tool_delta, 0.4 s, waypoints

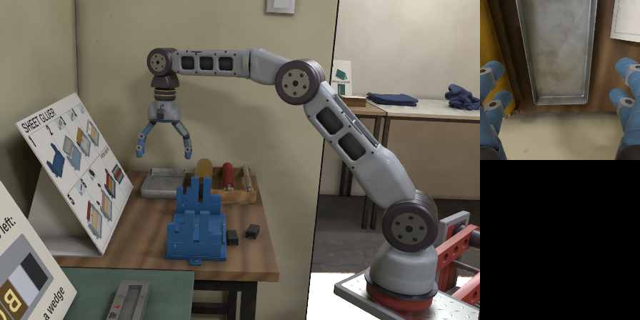R -195 352 1322, 1 100 0, -100 1 -3, 117, tips 18 -66 147, 18 66 147, -18 66 147, -18 -66 147. Base. Camera 454, 1 27 96, 100 -5 0

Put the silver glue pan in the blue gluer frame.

R505500576500500500499t500502500i500500500m500500500r500500500 B500500500
